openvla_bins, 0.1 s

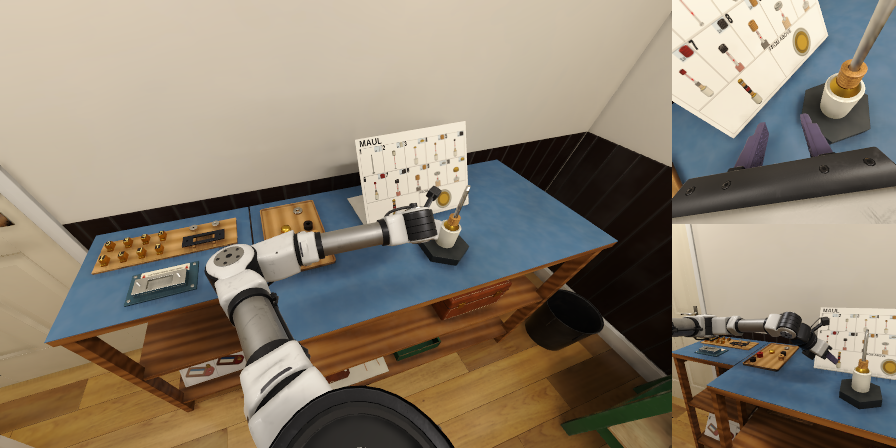R 226 2 737, 27 0 96, 93 25 -26, 46. Base. Head 13 44. Camera 632, 0 -72 -69

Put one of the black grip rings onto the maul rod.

109 127 135 127 122 122 106 128 128 128 128 128
